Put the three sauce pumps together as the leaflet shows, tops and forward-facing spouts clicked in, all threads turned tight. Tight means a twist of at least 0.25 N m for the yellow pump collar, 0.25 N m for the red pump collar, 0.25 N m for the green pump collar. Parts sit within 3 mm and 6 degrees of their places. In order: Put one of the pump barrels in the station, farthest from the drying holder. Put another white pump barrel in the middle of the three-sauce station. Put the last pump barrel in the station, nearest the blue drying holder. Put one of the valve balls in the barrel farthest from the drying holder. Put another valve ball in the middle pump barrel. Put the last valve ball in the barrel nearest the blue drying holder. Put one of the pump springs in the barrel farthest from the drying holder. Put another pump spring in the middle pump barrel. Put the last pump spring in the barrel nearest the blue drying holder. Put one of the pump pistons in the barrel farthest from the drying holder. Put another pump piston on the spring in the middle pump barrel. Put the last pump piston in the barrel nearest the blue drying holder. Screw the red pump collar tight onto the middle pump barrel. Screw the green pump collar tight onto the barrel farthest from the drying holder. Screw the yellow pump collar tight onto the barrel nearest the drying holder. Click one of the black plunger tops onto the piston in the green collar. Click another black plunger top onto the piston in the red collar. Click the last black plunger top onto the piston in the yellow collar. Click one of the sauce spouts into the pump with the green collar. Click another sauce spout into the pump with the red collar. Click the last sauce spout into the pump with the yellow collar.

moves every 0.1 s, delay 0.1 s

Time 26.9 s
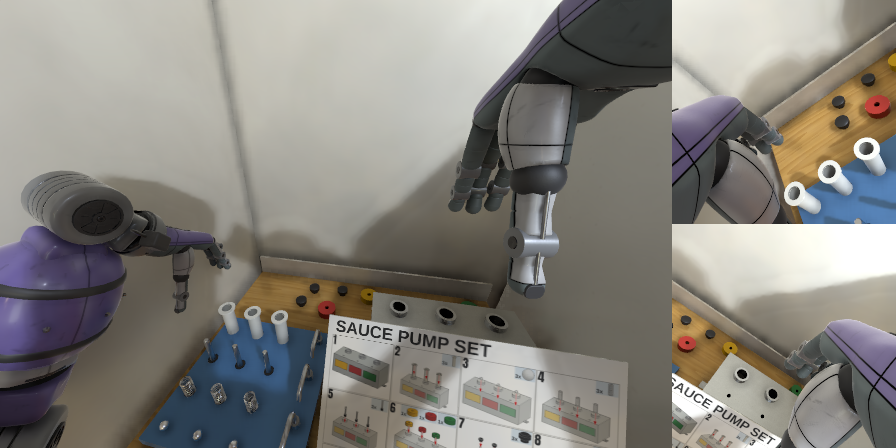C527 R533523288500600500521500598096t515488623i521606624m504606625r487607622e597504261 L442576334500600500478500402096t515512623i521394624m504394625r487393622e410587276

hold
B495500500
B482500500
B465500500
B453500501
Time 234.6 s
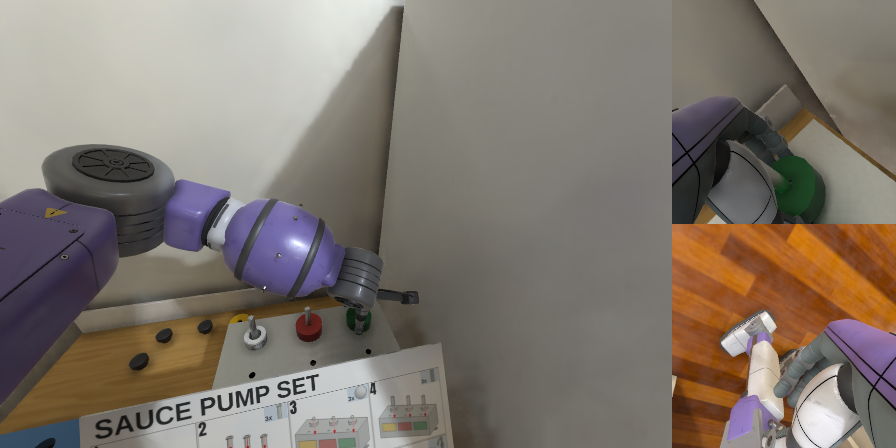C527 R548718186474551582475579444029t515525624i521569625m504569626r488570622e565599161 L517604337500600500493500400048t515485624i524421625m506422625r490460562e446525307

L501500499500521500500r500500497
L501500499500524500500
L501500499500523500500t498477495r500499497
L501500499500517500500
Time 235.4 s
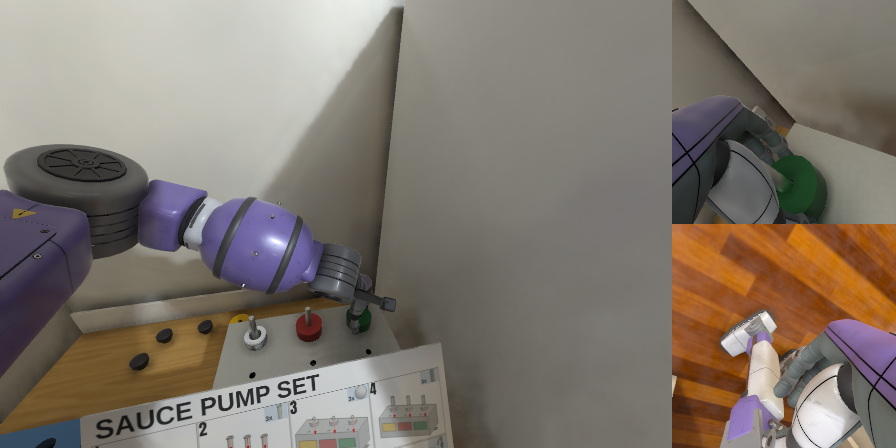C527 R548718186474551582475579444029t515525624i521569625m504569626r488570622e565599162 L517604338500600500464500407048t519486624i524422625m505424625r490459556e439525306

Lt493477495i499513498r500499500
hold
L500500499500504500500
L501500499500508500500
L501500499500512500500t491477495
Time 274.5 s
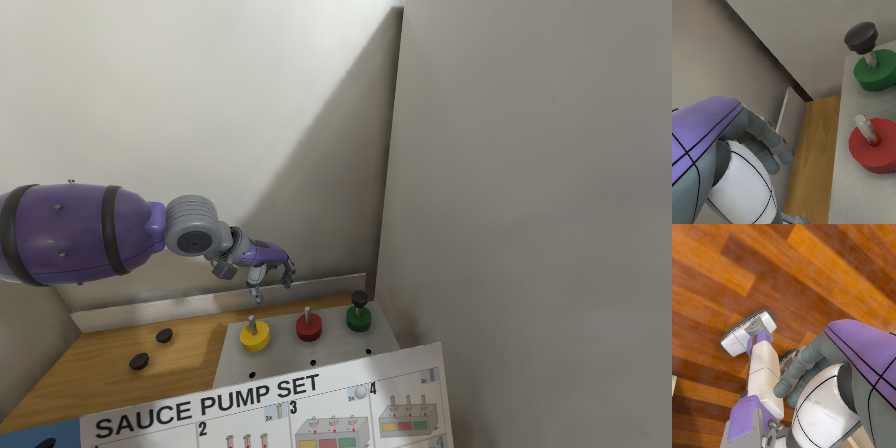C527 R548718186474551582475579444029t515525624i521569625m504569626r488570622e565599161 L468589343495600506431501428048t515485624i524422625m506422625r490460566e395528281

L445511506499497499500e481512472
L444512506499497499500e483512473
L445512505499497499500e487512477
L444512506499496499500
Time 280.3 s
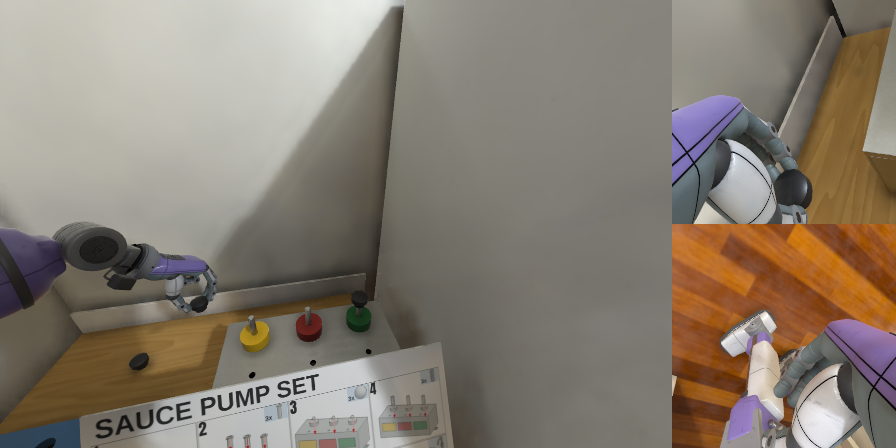C527 R548718186474551582475579444029t515525624i521569625m504569626r488570622e565599161 L430597344500600500443500418028t515476624i524433625m505434625r490458556e381541259

L553480490e507491519
L553480491e509490522
L552481490
L552480490t501477493m501510496r500499499
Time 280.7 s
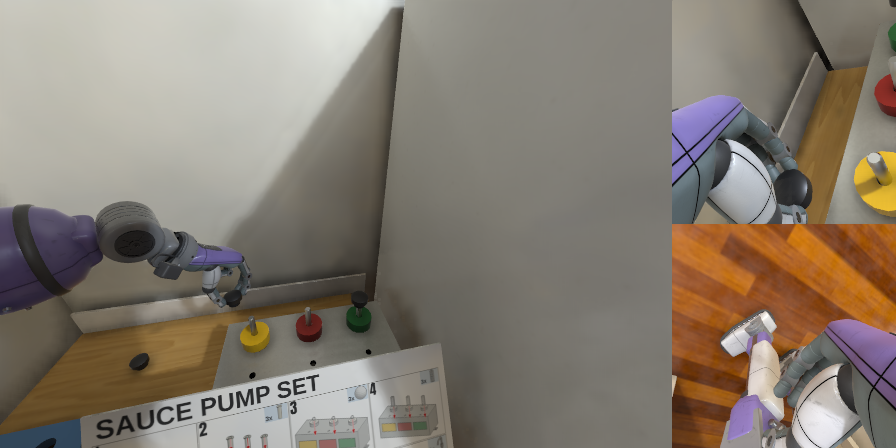C527 R548718186474551582475579444029t515525624i521569625m504569626r488570622e565599162 L452588340500600500443500418028t515476624i524433625m505434625r490458556e384538266

L554479490
L554480490
L550482491e525483529
L544483492
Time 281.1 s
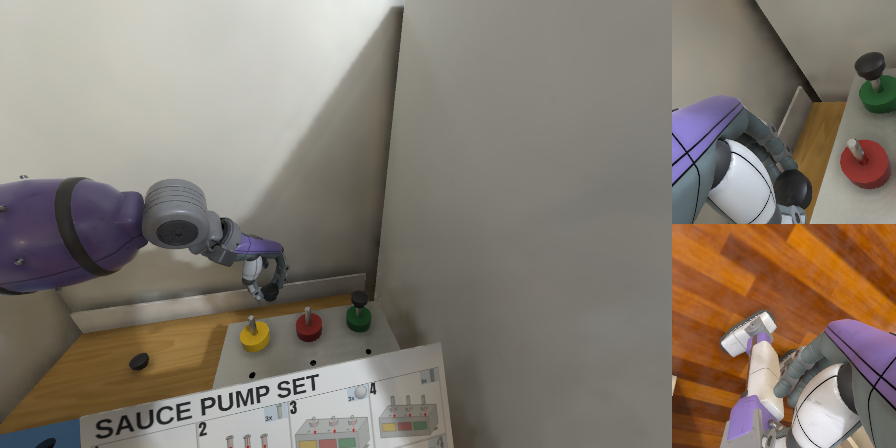C527 R548718186474551582475579444029t515525624i521569625m504569626r488570622e565599161 L474580335500600500443500418028t514476624i524433625m506434625r490457555e392534278

L535486493
L528490494
L519493496
L512495498
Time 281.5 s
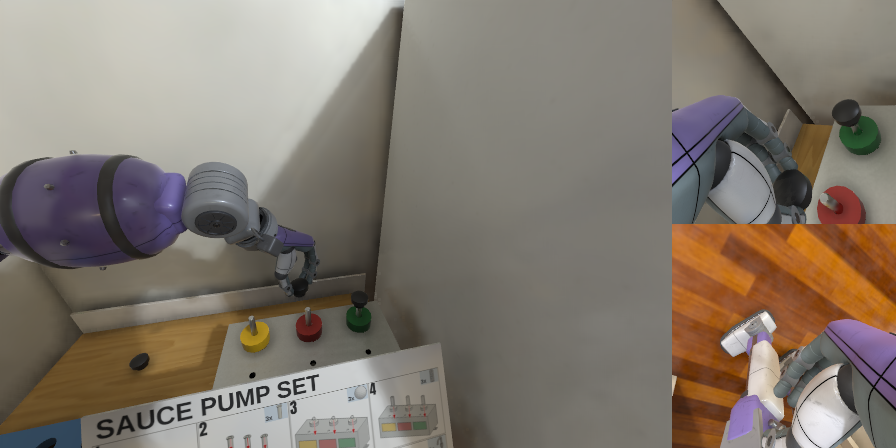C527 R548718186474550582475579444029t515525624i521569625m504569626r488570622e565599162 L488575332500600500443500418028t514476624i524433625m506433625r490457555e401528288

hold
L501499500
hold
Lt504477493
L500501500
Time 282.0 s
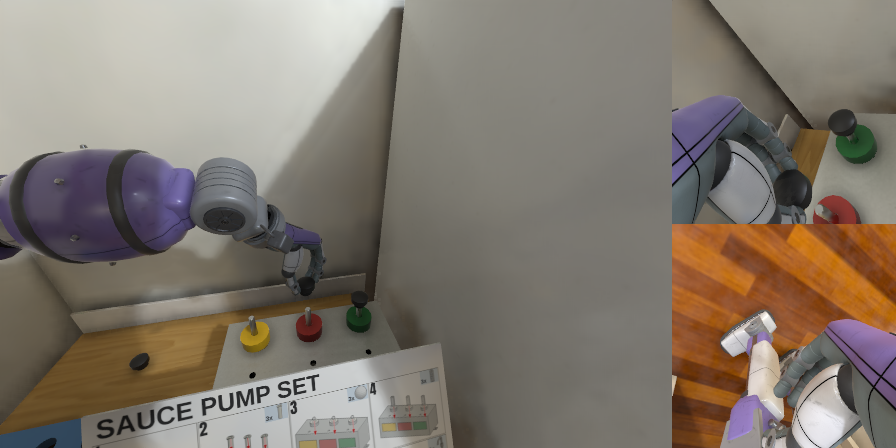C527 R548718186474551582475579444029t515525624i521569625m504569626r488570622e565599162 L490574332500600500443500418028t514476624i524433625m506433625r490457555e404527290

L500504500
L500508500
L500514501
L499519502501500500500
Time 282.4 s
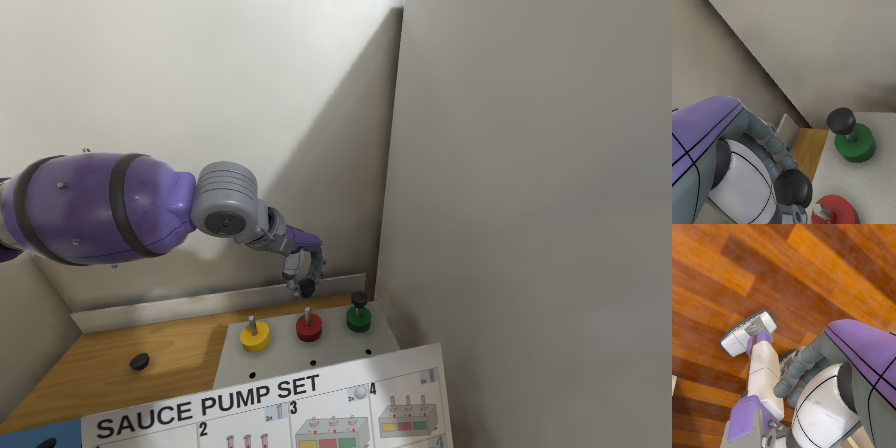C527 R548718186474551582475579444029t515525624i521569625m504569626r488570622e565599162 L490576332500600500443500418028t515476624i524433625m506434625r490457555e403528290

L499521501
L500518500
L500513500
L500507500e499500500
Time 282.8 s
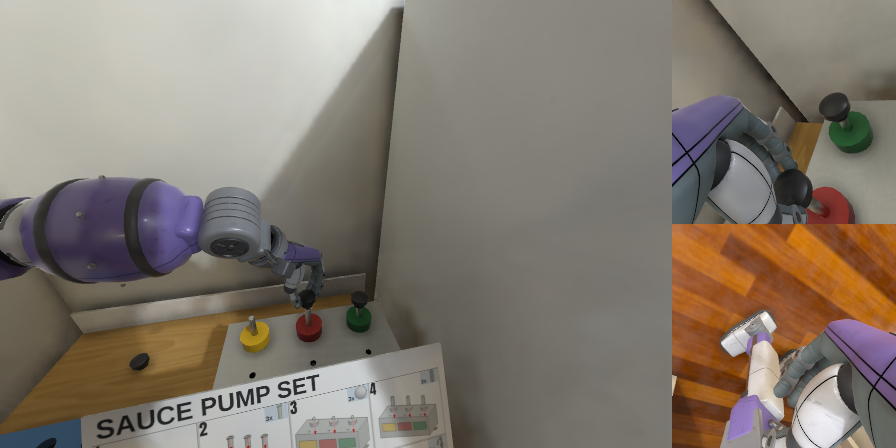C527 R548718186474551582475579444029t515525624i521569625m504569626r488570622e565599162 L490584332500600501443501418028t515476624i524433625m506434625r490457555e403532290

L500504500e501498500
hold
hold
hold
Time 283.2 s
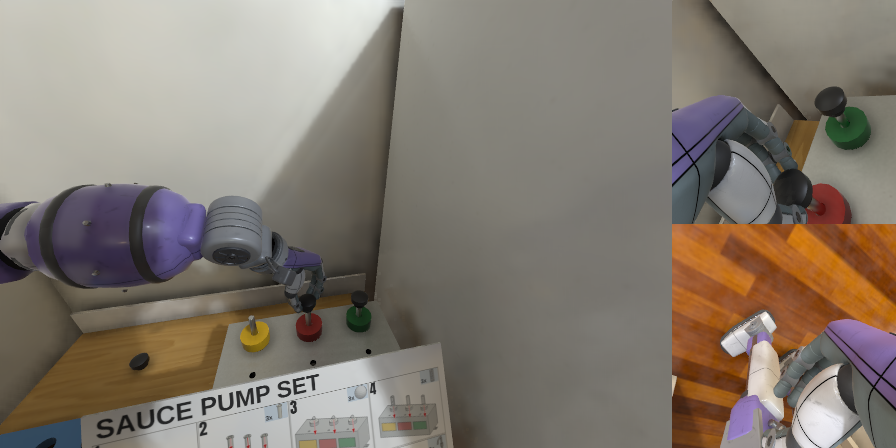C527 R548718186474550582475579444029t515525624i521569625m504569626r488570622e565599162 L490586332500600501443501418028t515476624i524433625m506434625r490457555e403532290

hold
L500501500
L500503500
L500504500
L500504500
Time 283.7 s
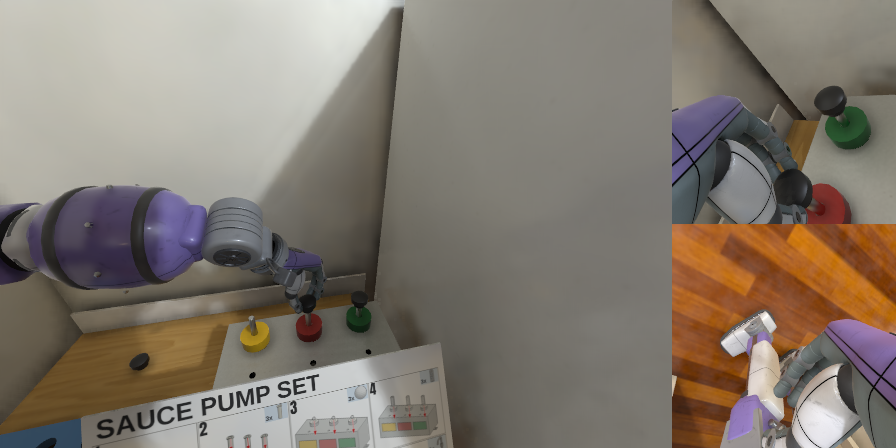C527 R548718186474551582475579444029t515525624i521569625m504569626r488570622e565599162 L490586332500600501443501418028t515476624i524433625m506434625r490457555e403532290

L500504500
L500504500
hold
hold
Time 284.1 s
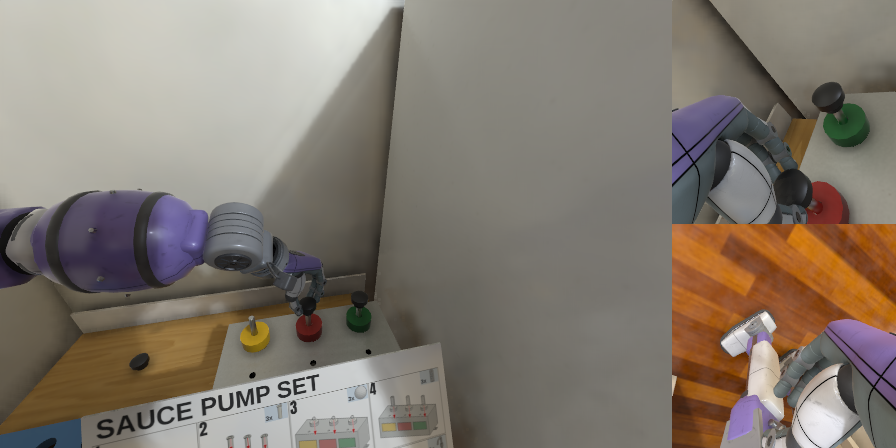C527 R548718186474551582475579444029t515525624i521569625m504569626r488570622e565599162 L490588332500600501443501418028t515476624i524433625m506434625r490457555e403533291

L500500500
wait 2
L500502500
L500504500
L500505500
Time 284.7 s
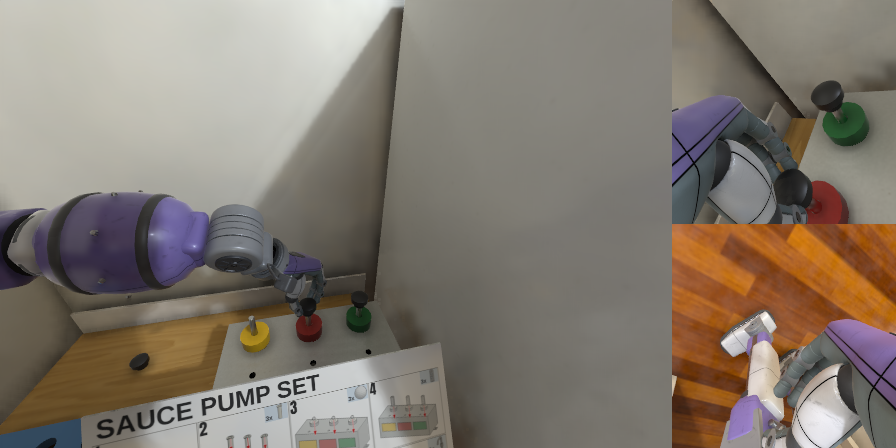C527 R548718186474551582475579444029t515525624i521569625m504569626r488570622e565599162 L490589332500600501443501418028t515476624i524433625m506434625r490457555e403533291

L500505500t502477493i498513496
L499507500
L499508500
L499510500
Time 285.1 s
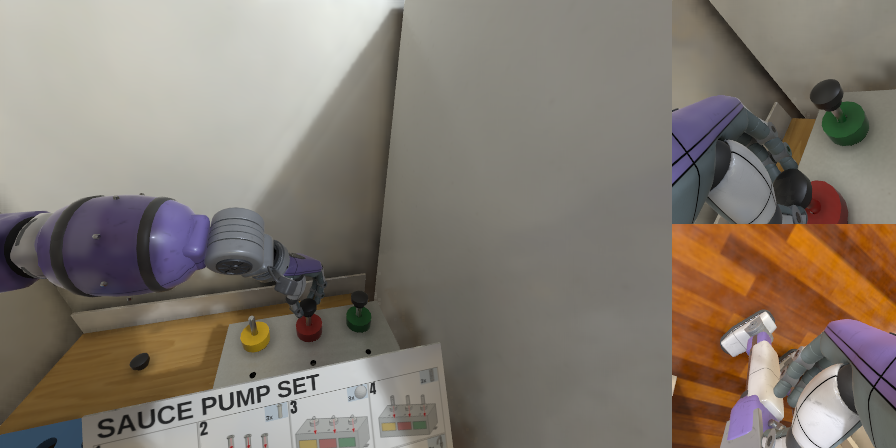C527 R548718186474550582475579444029t515525624i521569625m504569626r488570622e565599162 L490589333500600501443501418027t515476624i524433625m506434625r490457555e403534291

L499511500
L499511500499500500500
Li498511498
hold
hold
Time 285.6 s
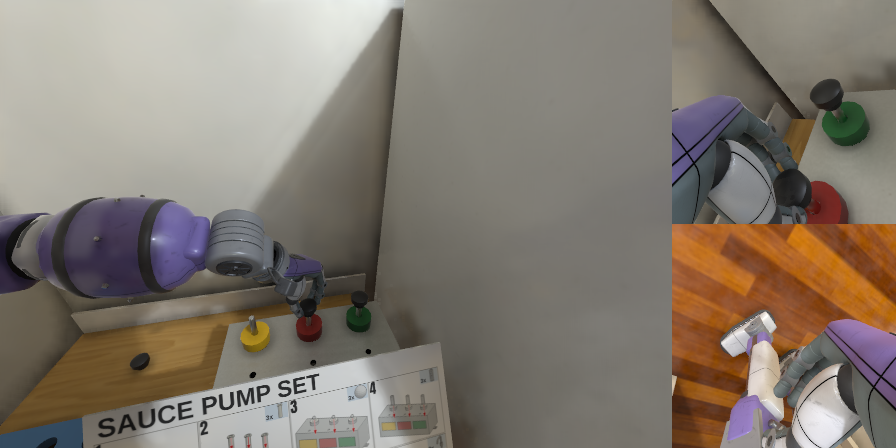C527 R548718186474550582475579444029t515525624i521569625m504569626r488570622e565599162 L490590333501600502443502418027t514476624i524433625m506434624r490457555e403534291

L499506499t501488498i499506499m500505499
L499502499t500501500i500500499m500501500
L499501500i500499499m500499500
L499500500t500501500i500498500m500499500
L500495500t500501500i500498500m500498500
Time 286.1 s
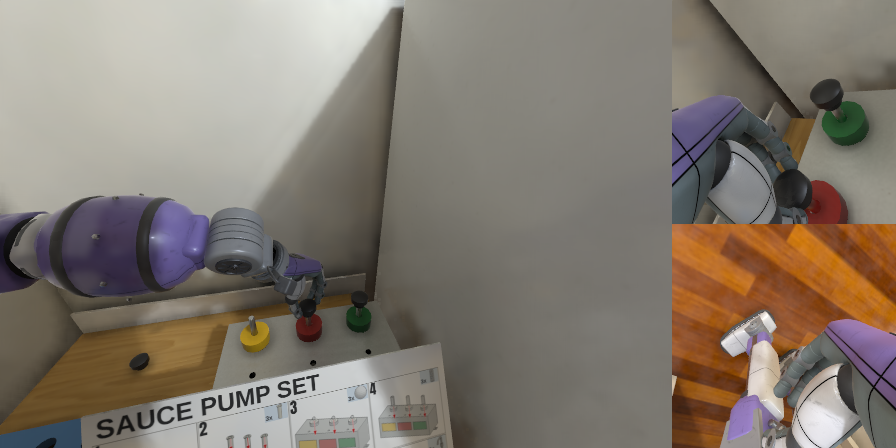C527 R548718186474551582475579444029t515525624i521569625m504569626r488570622e565599162 L490589333501600501443501418031t514478624i524432625m506433625r490457555e403534291

L499489500t500502500i500498500m500497500
L495482502500501500500t500508500i500492500m500490500r500502504
L489481505500502500500t500506500r500501505
L476490509500503500500i499494500r500501505
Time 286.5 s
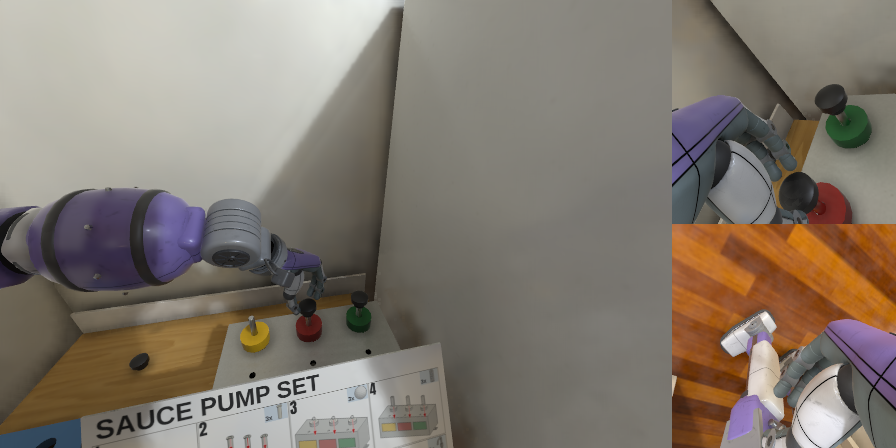C527 R548718186474551582475579444029t515525624i521569625m504569626r488570622e565599162 L489585333501600501443501418038t514481624i524428625m506428625r490457556e403532290

L464504511500504500500r500501506e479504479
L453514511500505500500t501500500r500501505e473508471
L448517509500506500500i500499500r500501504
L445518506500505500500
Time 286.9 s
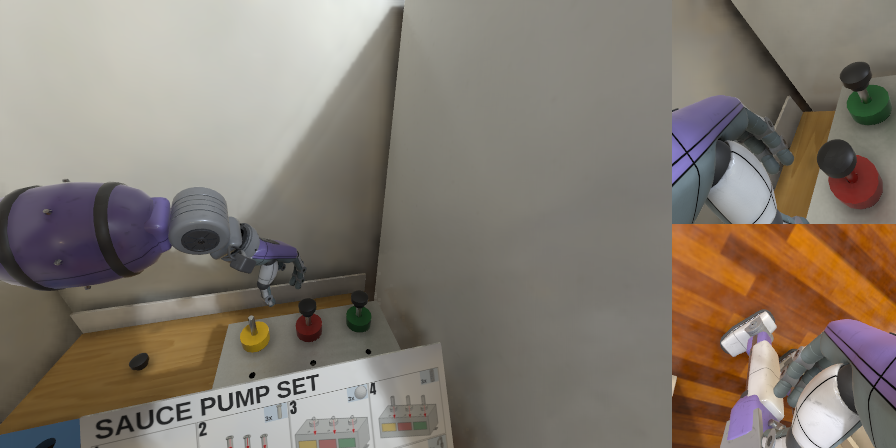C527 R548718186474551582475579444029t515525624i521569625m504569626r488570622e565599161 L476585337501600501438501421048t514485624i523422625m506422625r490459564e394533281

L445517504500504500500r500500501
L443517502500504500500r500500501
L443516501499504501500
L443515499499504501500
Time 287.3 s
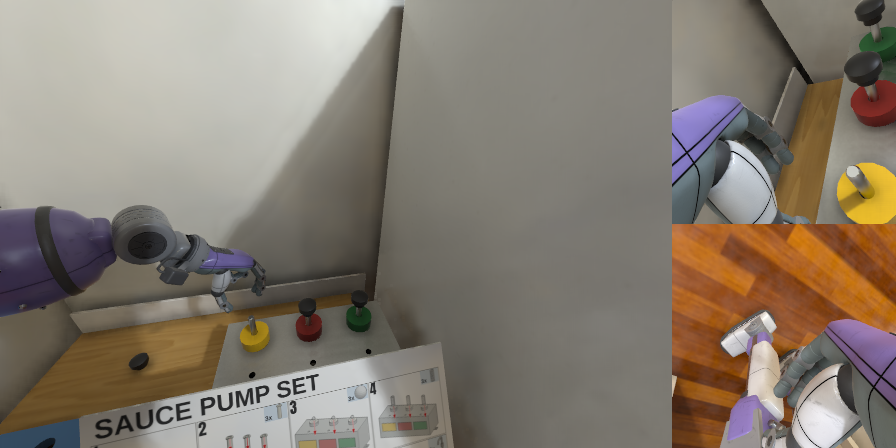C527 R548718186474551582475579444029t515525624i521569625m504569626r488570622e565599161 L453592339501600501433501426048t515485624i524422625m506422625r490460566e385538268

L443514498500504501500
L445513497500504500500
L444513496500504500500
L443514495500504501500
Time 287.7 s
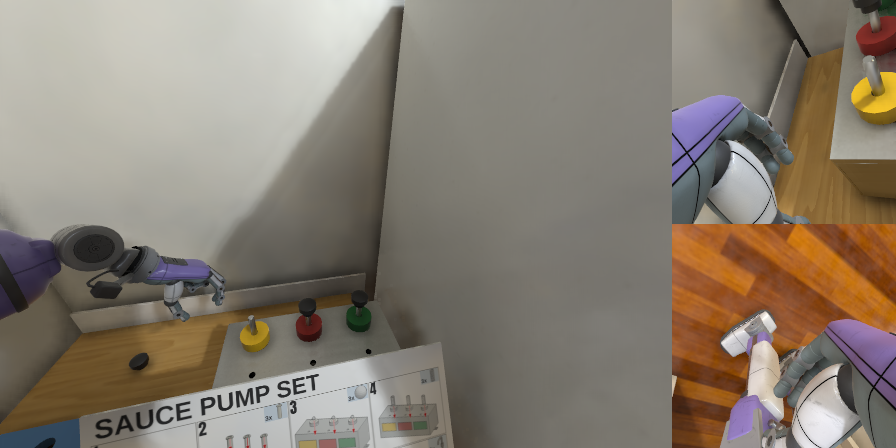C527 R548718186474550582475579444029t515525624i521569625m504569626r488570622e565599161 L429598339501600500429501429048t515485624i524422625m506422625r490460566e380541257

L443516494500503501500
L445518493500503501500
L447521493500503501500
L453524494
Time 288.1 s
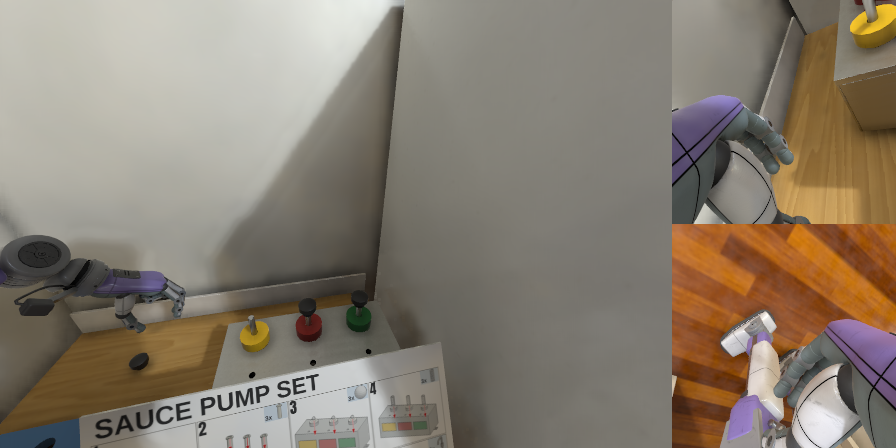C527 R548718186474550582475579444029t515525624i521569625m504569626r488570622e565599161 L406604337501600500426501433048t515485624i524422625m506422625r490460566e378542252

L460527496500502500500
L472528497
L484525498500501501500
L493519498
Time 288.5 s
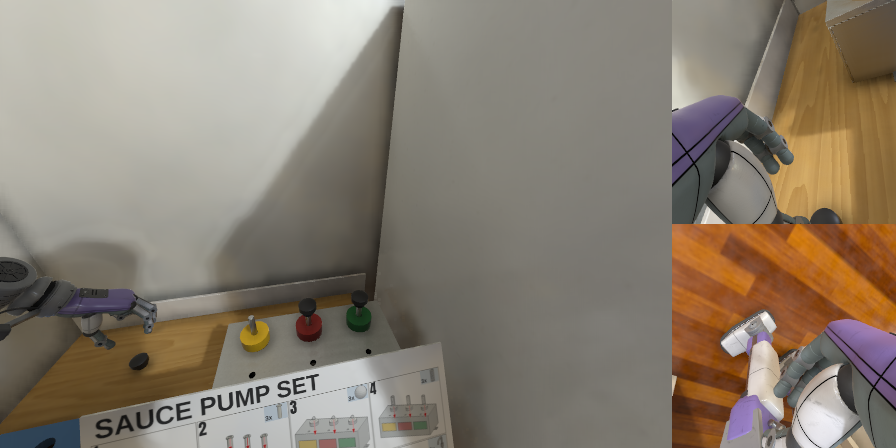C527 R548718186474551582475579444029t515525624i521569625m504569626r488570622e565599161 L389615336501600500424501435048t515485624i524422625m506422625r490460566e379543254

L498513499
hold
hold
hold
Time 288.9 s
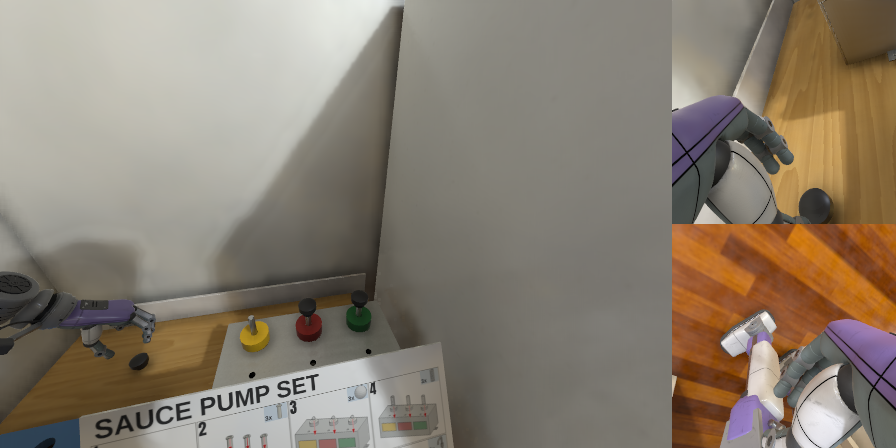C527 R548718186474551582475579444029t515525624i521569625m504569626r488570622e565599161 L387621335500600500424500435048t515485624i524422625m506422625r490460566e380544256

hold
L500504501t500499500
L500510501i500501500
L500519500
L500524500
